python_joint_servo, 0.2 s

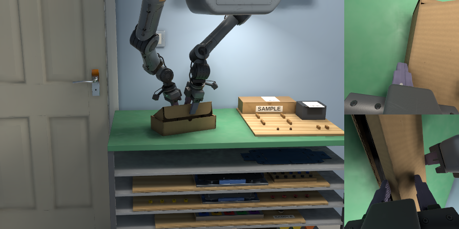R joints 65 6 -128 92 -45 -53 81, 371 -26 961, 46 1 -89, 89 1 46, 50. L joints 37 3 -56 41 -51 -29 3, 480 -14 909, 1 -34 -94, -100 -2 0, 0. Torso joints 710. Base. Camera -1380 852 1442, 88 -40 -25, -41 -91 0
right.servo_j([1.138, 0.110, -2.229, 1.607, -0.791, -0.925, 1.411])
right.gripper.move(0.050)
left.servo_j([0.650, 0.048, -0.970, 0.711, -0.883, -0.512, 0.052])
left.gripper.move(0.000)
torso.move(0.710)
base.move(0.000, 0.000, 0.000)

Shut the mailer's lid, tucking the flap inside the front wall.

right.servo_j([1.126, 0.105, -2.228, 1.552, -0.768, -0.849, 1.369])
left.servo_j([0.650, 0.046, -0.970, 0.706, -0.890, -0.510, 0.052])
torso.move(0.711)
